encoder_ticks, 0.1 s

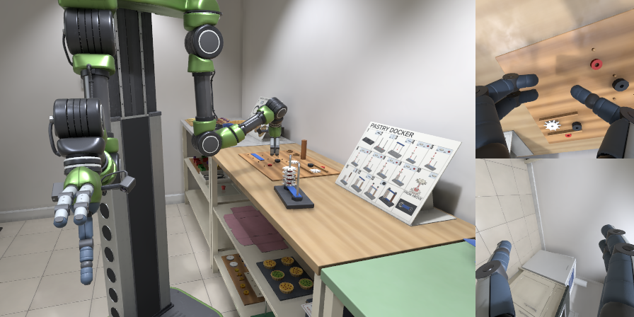R joints 35 9 121 0 -106 -1, 533 -536 227, 74 -50 -45, 37 -25 89, 126, tips 0 -75 146, 12 74 147, -12 74 147. L joints 63 -5 122 -32 -94 -129, 197 566 87, 2 -2 -100, -54 84 -3, 42, tips 0 30 130, 12 -29 130, -12 -29 131. Torso joints 676. Base. Camera 976 -742 482, -58 77 -26, 80 61 1
2448,2149,3421,2051,838,2040,126,0,-75,146,12,74,147,-12,74,147,2763,1989,3437,1678,976,581,42,0,30,130,12,-29,130,-12,-29,131,676,0,0,2048

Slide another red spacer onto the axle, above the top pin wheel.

2448,2149,3421,2050,838,2040,126,0,-75,146,12,74,147,-12,74,147,2854,2036,3339,1657,997,641,42,0,30,130,12,-29,130,-12,-29,131,676,0,0,2048
